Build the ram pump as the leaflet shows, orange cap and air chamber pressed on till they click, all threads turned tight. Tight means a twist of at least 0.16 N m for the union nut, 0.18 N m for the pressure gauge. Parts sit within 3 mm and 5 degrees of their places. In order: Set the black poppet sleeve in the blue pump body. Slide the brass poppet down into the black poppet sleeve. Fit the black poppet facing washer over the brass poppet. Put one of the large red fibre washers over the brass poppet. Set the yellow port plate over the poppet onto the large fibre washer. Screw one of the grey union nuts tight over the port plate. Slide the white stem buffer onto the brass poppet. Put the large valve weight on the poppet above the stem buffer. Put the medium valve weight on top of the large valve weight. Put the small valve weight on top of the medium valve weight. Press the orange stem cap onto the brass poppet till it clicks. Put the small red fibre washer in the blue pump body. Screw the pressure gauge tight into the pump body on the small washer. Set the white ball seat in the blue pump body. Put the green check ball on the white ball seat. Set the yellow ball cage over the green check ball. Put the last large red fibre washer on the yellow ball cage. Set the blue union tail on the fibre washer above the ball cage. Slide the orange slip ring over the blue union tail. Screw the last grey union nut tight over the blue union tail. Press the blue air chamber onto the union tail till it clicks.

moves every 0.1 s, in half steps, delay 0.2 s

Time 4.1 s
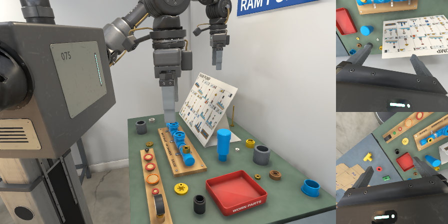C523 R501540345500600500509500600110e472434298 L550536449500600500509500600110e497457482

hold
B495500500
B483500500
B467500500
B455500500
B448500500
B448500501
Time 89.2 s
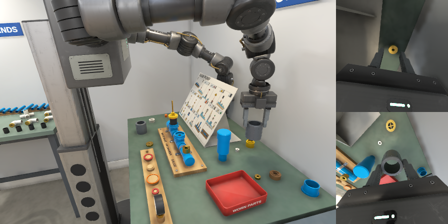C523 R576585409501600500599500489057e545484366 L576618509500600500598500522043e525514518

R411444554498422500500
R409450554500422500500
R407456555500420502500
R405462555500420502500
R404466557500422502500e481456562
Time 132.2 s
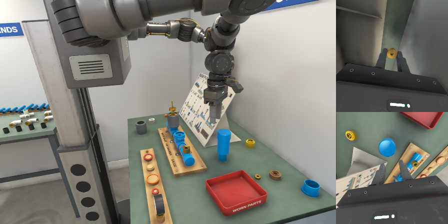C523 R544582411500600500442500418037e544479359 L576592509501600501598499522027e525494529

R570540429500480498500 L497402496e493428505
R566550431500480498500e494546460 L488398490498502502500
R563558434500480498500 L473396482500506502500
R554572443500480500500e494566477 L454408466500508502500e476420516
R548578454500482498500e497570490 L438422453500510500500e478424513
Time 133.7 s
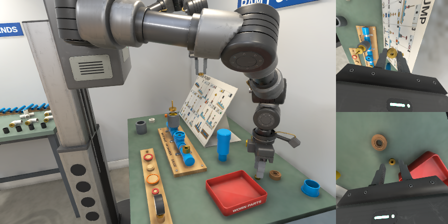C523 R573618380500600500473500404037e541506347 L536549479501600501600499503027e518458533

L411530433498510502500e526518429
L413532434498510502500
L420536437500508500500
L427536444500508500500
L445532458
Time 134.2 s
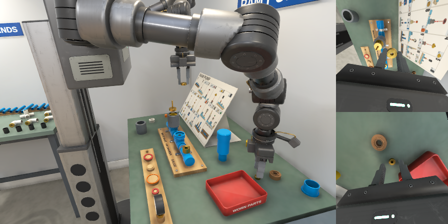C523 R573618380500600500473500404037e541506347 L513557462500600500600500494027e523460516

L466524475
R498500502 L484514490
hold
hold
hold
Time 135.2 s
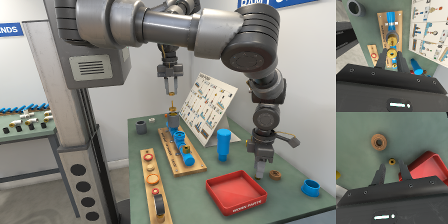C523 R573618380500600500473500404037e541506347 L501564453500600500600500491027e527466500

R500500500e498494512 Le507500495
R500500500e498494510 L498498500e505498495
R500498500e497494509 Le504498497
hold
hold
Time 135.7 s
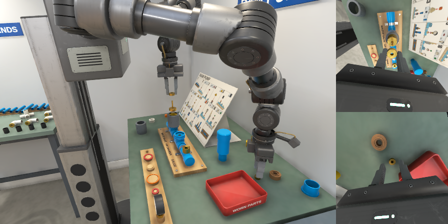C523 R573618380500600500473500404037e541505350 L501564453500600500600500491027e528466499

hold
hold
hold
L501506504
L501514508
L500522510
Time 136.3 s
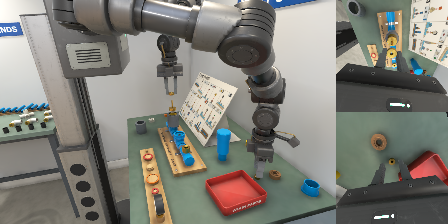C523 R573618380500600500473500404037e540504351 L501564453500600500600500491027e528466498

L502526510
L501522506
L500516502
L498516500
L498520500
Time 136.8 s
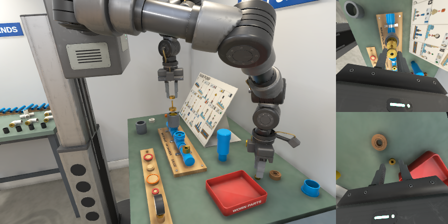C523 R573618380500600500473500404037e540504350 L501569455500600500600500491027e529471500

L500530500
L500538500
L500540500
L500534500
L500520500
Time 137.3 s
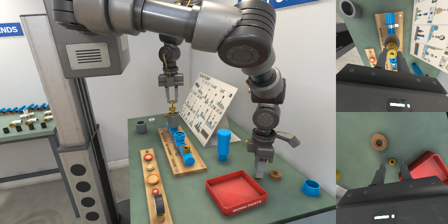C523 R573618380500600500473500404037e540504350 L501576455500600500600500491027e530478499

L498508500
hold
hold
hold
R500512500 L500498500500500500514
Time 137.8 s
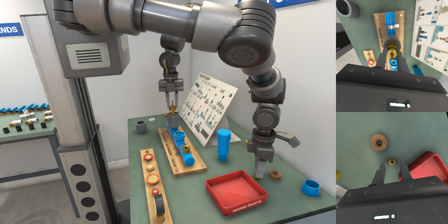C523 R573618380500600500473500404037e540504350 L501581455500600500600500491027e530483499

R502524500e492530503
R502528498e490534503
R500522498500500502479 L500498500
R498512500 L500484502
L498472510500500500494
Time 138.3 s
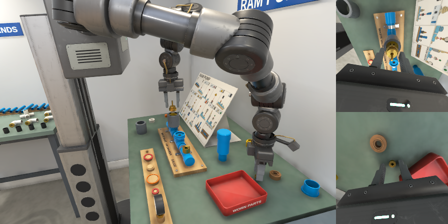C523 R573622380500600500473500404037e539509351 L501581455500600500600500491041e530482499

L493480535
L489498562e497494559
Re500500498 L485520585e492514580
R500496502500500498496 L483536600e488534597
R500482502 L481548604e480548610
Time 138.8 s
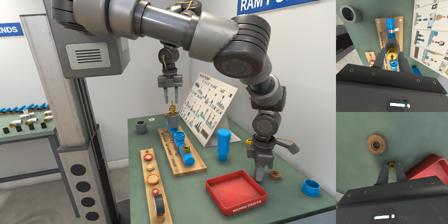C523 R573623379499600500473500404019e539510352 L500577462500600500600500491035e530479506

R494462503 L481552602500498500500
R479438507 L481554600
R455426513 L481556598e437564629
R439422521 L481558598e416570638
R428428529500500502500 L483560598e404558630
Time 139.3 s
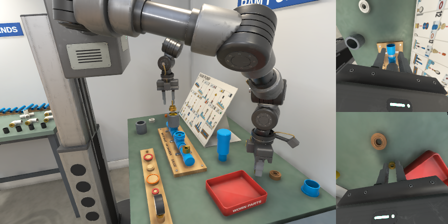C523 R572617380500600500473500404020e540505348 L496589487500600500600500492035e523491534

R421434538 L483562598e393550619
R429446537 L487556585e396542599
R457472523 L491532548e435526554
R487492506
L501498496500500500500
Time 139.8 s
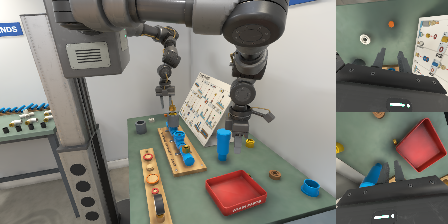C523 R554599388501600500473500404015e540493341 L491604512500600500600500492035e499505566

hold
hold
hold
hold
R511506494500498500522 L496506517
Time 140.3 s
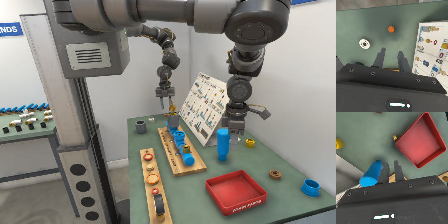C523 R553598389500600500473500404015e540493341 L491605513500600500600500492035e496506568

R526514486500496500500 L495512533
R539530478500490500500 L491530550
R547542477500484500500 L489544558
R547552477500482500500 L489546546
R541552480500484498500 L496536525
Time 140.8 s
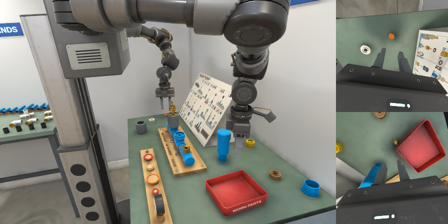C523 R557601386500600500476500403037e540494341 L490608519500600500600500492035e489507573

R528546484500490498500 L499520508
R517532491
R506516497500498500500
hold
hold
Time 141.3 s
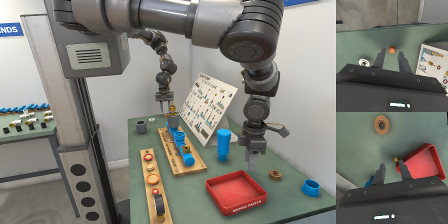C523 R566612382500600500487500401037e540502345 L489616526500600500600500492035e482510577

L500500500
hold
hold
R502510498
R502520498500502500500
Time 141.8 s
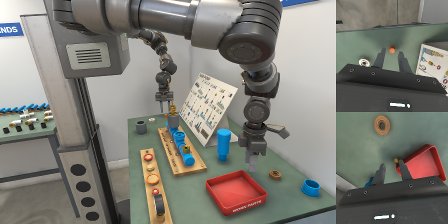C523 R566613382500600500488500401037e540502345 L489616526500600500600500492035e482510577

R502528498
R502530500
R500526500
R500520500
R500510500 L500500500
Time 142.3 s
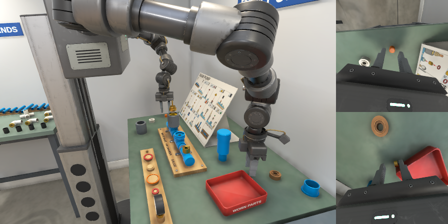C523 R567618382500600500487500401037e539506347 L489616526500600500600500492035e482510577

R498504502
R501498506
R502494512
R502492514
R500490516
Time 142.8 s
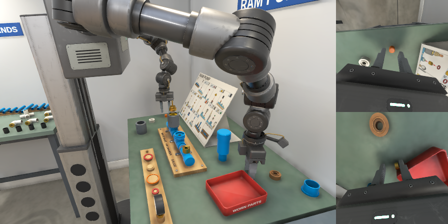C523 R567621382500600500487500401037e539508348 L489616526500600500600500492035e482510577

R500492516
R502492514500498500500
R499494504500484500500
R495494497500470500500e496494486
R488496488500462500500
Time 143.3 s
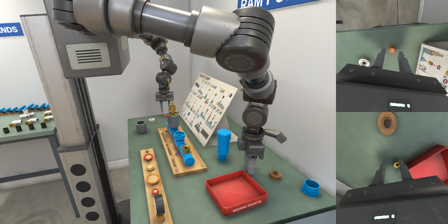C523 R567619386500600500487500401037e540507350 L489616526500600500600500492035e482510577

R485496482500454500500
R490498487500430500500e498494486
R497500494500410500500e499498494
R498502500500434500500
R500500500
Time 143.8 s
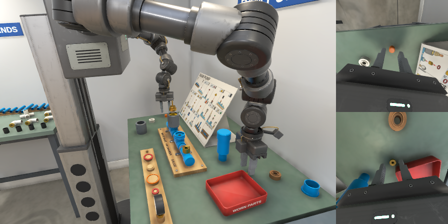C523 R565618383500600500527500404037e539505347 L489616526500600500600500492035e482510577

R500498500500494500500
hold
hold
R497514496
R497526496
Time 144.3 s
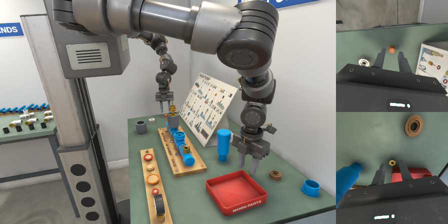C523 R565618383500600500555500416037e539505347 L489616526500600500600500492035e482510577

R497530496
R500522498
R498514498
hold
R500500502
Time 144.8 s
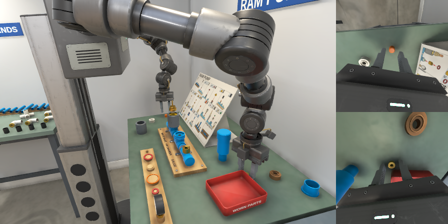C523 R564623383500600500554500416037e539509348 L489616526500600500600500492035e482510577

R500498502502500500479
hold
hold
hold
hold
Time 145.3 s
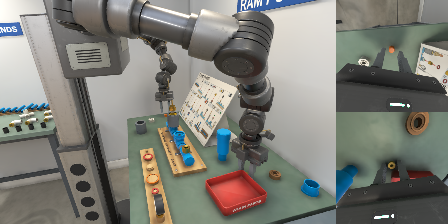C523 R564623383500600501554500416023e538509348 L489616526500600500600500492035e482510577

hold
R500498500500500500496
R500482500
R500466500
R496454499
R488452502
R467450511
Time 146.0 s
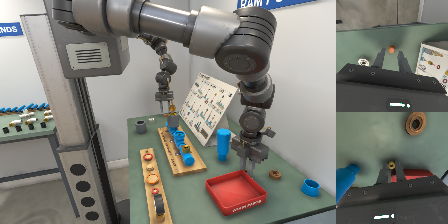C523 R564620383500600501554500416019e539507347 L489616526500600500600500492035e482510577

R444452521
R426450532
R419448539
R416448545
R419448551498498502500
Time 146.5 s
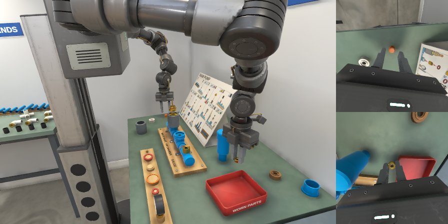C523 R554608387501600501554500416019e539499341 L489616526500600500600500492035e482510577

R421448554
R424448558500498500500
R426450562500498500500e516476568
R429450565e517470582
R434450569
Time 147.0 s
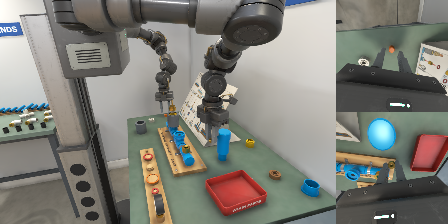C523 R534594400501600500555500417019e542493348 L489616526500600500600500492035e482510577

R436452570
R438452574500498502500
R443452577e496460608
R448452581500498500500e489438615
R450452582e479440614
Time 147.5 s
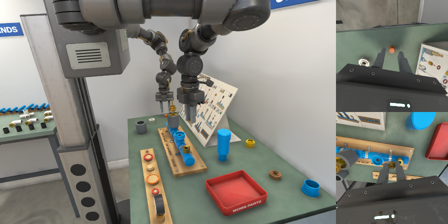C523 R517581418500600500556500417019e545486372 L489616526500600500600500492035e482510577

R452454586e474448605
R457456589500498500500e470462596
R465460588e467470586
R472468581e470480569
R481480564e476486552
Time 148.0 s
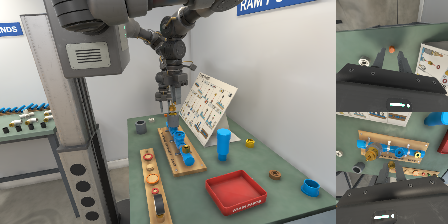C523 R504569440501600500557500418019e540472400 L489616526500600500600500492035e482510577

R490492542
R495498521
hold
hold
hold
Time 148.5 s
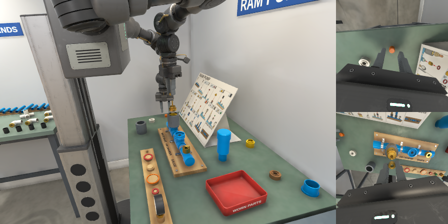C523 R500564455501600500558500418019e535470412 L489616526500600500600500492035e482510577

hold
R502516502
R505530503
R504532501
R502522500
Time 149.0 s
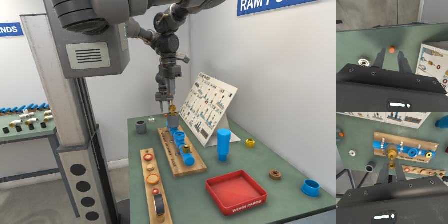C523 R500565455501600500558500418019e535470412 L489616526500600500600500492035e482510577

R500518498
R500518500
R500522500
R500528500
R500530500
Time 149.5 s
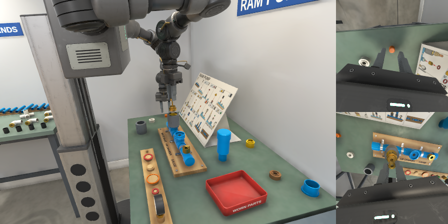C523 R501572455501600500558500418019e535476413 L489616526500600500600500492035e482510577

R500526500
R500516500
hold
hold
hold
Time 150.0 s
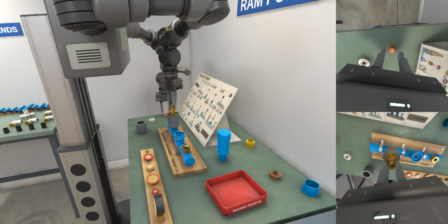C523 R501578455500600500558500418019e535481414 L489616526500600500600500492035e482510577

R500500500500500502514 L500516498500498500500
L501532496
R500500498500500500500 L501538496
R500496498 L502530500500500500474
R500480500 L500518500
